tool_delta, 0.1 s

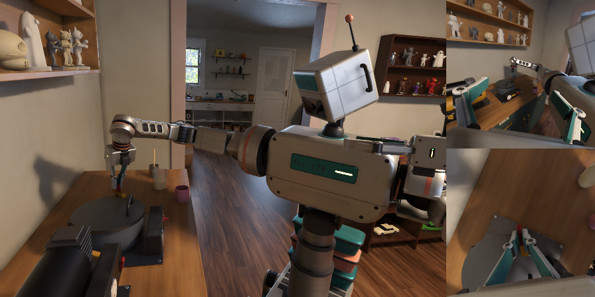R -408 466 1009, -23 95 22, 69 0 72, 10. L 301 147 602, -82 7 57, 58 14 80, 144. Camera 1491, 1 28 96, 100 -5 0

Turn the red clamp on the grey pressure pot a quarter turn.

R501500500493495522497 L500500500
